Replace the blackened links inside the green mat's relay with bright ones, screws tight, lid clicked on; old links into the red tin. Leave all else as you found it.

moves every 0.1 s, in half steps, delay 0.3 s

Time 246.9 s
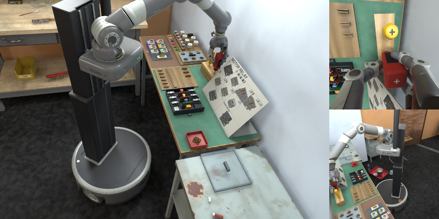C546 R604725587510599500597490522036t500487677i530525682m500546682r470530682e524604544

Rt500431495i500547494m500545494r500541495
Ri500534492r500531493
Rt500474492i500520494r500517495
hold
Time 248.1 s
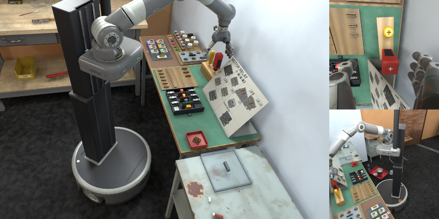C546 R604709587504600500598496521135t500419676i530577678m500578678r470578679e523599541

R499462402t500507500i500488500m500488500r500489500
R501484377t500507499i500488500m500488500r500489499
R499494371t500508499i500488500m500488500r500489500
R496500372t500509499i500488500m500488500r500488500
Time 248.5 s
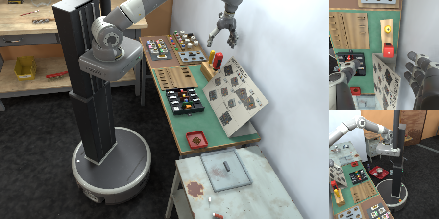C546 R604691579501600500598499522114t500427676i530563678m500564678r470565678e520588534

R496500372t500510500i500488500m500488500r500488500
R499498371t500511500i500488500m500488500r500488500
R499498371500498500500t500511500i500488500m500488500r500488500
R497500370t500511500i500490500m500489500r500488500
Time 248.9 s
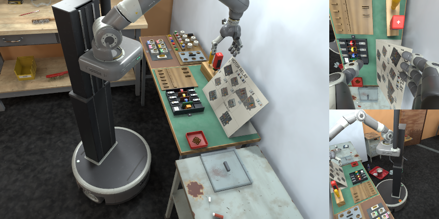C546 R603690550500600500598500522091t500436676i530549678m500550678r470552678e517579519

R497500370t500511500i500495500m500495500r500495500
R499500371t500512500i500496500m500496500r500495500
R499500371t500512500r500497500
R496500372t500512500m500498500
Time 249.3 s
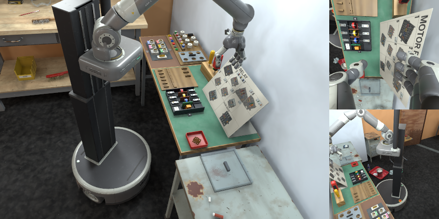C546 R602690521501600501597499523066t500448676i530536678m500536678r470538678e515575506

R496500372t500509499i500494499m500494499r500494499
R499500371499498502500t500502500i500499500m500499500r500499500
R499500371t500506499i500497500m500497500r500496500
R499500371t500501500i500503500m500502500r500501500
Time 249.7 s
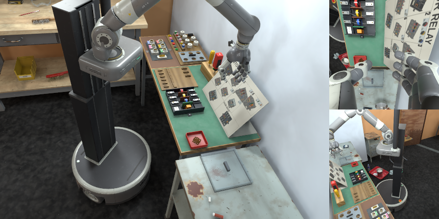C546 R602690489500600501597499523048t500462676i530533678m500533678r470534678e514574494

R498502373498500499500i500502500r500501500
R497508375m500502500
R500514378
R500526383
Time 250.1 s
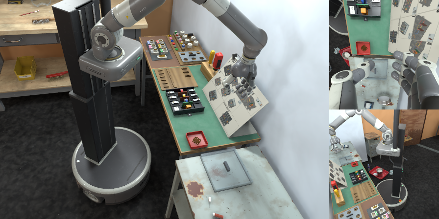C546 R601690463500600500597500524044t500465675i530532678m500532678r470532678e515578482

R498538391
R498552400
R499564411
R499574428
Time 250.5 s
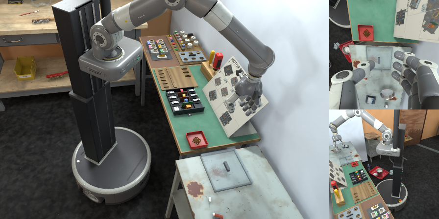C546 R601695437500600500597500524046t500464675i530533678m500533678r470533678e518586469

R500582439498498499500
R500588453
R500590466
R501590476
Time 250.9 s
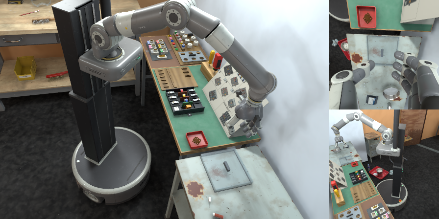C546 R600710418499600501597501524046t500464675i530533678m500533678r470533678e522600459

R501590485499500497500
R501588494
R501584498
R502568501
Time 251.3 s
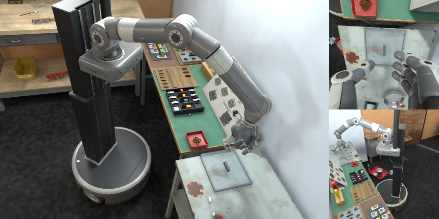C546 R600732410499600500597501525046t500464675i530533678m500533678r470533678e526615453

R502548501
R502522501
R499506502
hold
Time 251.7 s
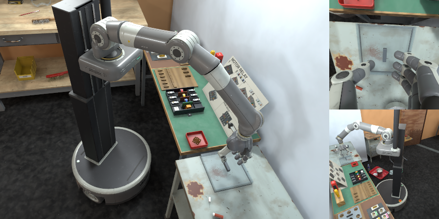C546 R600747410500600500597500525046t500464675i530533678m500533678r470533678e528626451

hold
hold
hold
hold
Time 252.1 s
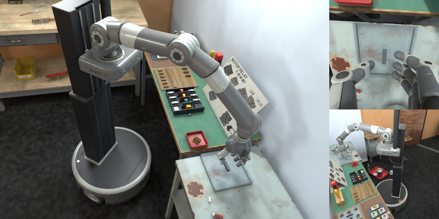C546 R600748410500600500597500525046t500464675i530533678m500533678r470533678e528626452

R499500502
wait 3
R501520498t500504500i500496500m500496500r500495500
R503540499
R500550500i500496500m500495500
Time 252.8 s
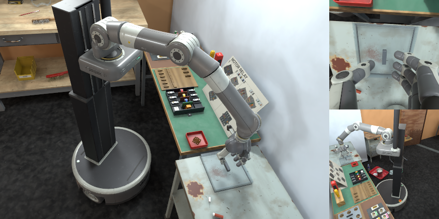C546 R600748410500600500597500525046t500464675i530533678m500533678r470533678e528626452

R500544500t500504500i500496500m500496500r500495500
R500534500t500504500i500496500m500496500r500496500
R500522500i500496500m500496500r500496500
Rt500504500i500496500m500496500r500496500
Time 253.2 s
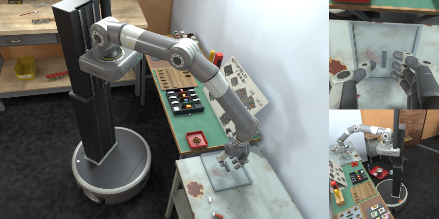C546 R600757410500600500597500525038t500468675i530529678m500529678r470528678e529634451

Rt500504500i500496500m500496500r500496500
Ri500496500m500496500r500496500
Rt500504500i500496500m500496500r500496500
Ri500496500m500496500r500496500
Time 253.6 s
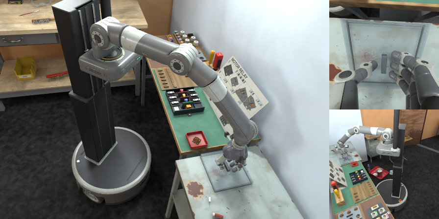C546 R600761410500600500597500525029t500472675i530525678m500524678r470524678e529637451

Rt500504500i500496500m500496500r500496500
Ri500496500m500496500r500496500
Rt500504500i500496500m500496500r500496500
Ri500496500m500496500r500496500
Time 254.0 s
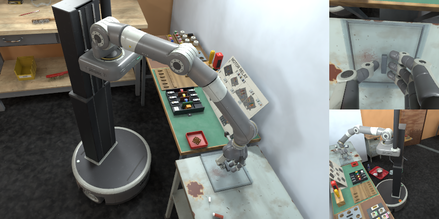C546 R600761410500600500597500525020t500476675i530520678m500519678r470519678e529637451

Rt500504500i500496500m500496500r500495500
Ri500496500m500501500r500495500
Rt500500501i500496500m500501500r500499500
Ri500501500m500499500
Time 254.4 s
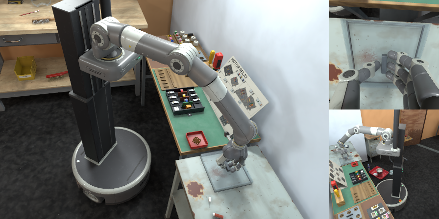C546 R600761410500600500597500525013t500479675i530516678m500516678r470515678e529637451

Rt500515494i500493497m500491497r500492496
Rt500529485i500485493m500483493r500483493
Rt500533481i500482492m500481492r500481491
R500500500t500532482i500482492r500481492
hold
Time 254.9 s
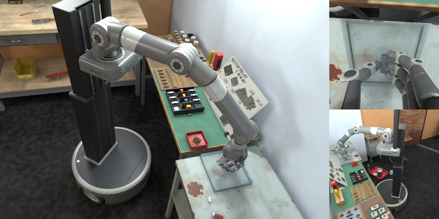C546 R600761410500600500597500525009t500482675i530514678m500514678r470513678e529637451

R500496500
R500486500
R500470500
R500442500
R498420504t500532482i500482492m500481492r500481491
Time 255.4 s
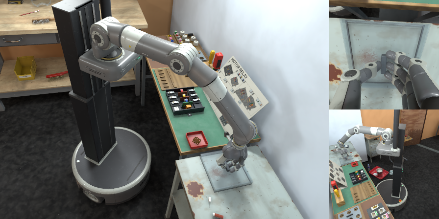C546 R600761410500600500597500525007t500483675i530513677m500514677r470512677e529635451

R491412522t500536479i500480491m500479491r500478490
R481420546
R470450579
R459480605r500479490e493418553
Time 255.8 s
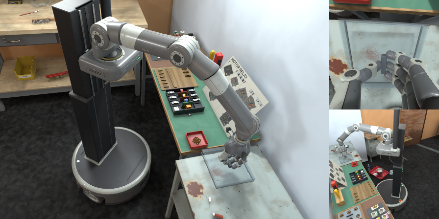C546 R599745412501600500597499525007t500483674i530513677m500514677r470512678e527621453

R454494616e495428558
R454496616e492436554
R452498615502500501500e492444554
R452500615
